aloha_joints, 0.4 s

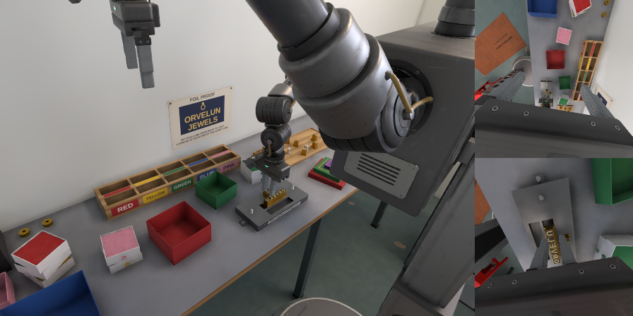R joints 79 -10 -113 95 -70 -13 108, 371 42 81, 1 0 -100, 100 -5 1, 22. L joints 157 40 -144 104 -79 44 -151, 446 403 526, 0 0 -100, 96 -27 0, 110. Torso joints 844. Base. Camera -70 665 703, 57 -60 -55, -70 -71 4
[2.749, 0.692, -2.507, 1.819, -1.378, 0.776, -2.631, 1.00, 1.386, -0.169, -1.973, 1.665, -1.217, -0.221, 1.887, 0.20, 0.844, 0.000, 0.000, 0.000]

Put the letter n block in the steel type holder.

[2.751, 0.691, -2.507, 1.818, -1.381, 0.778, -2.633, 1.00, 1.478, 0.099, -2.022, 1.789, -1.137, -0.188, 1.557, 0.20, 0.843, 0.000, 0.000, 0.000]
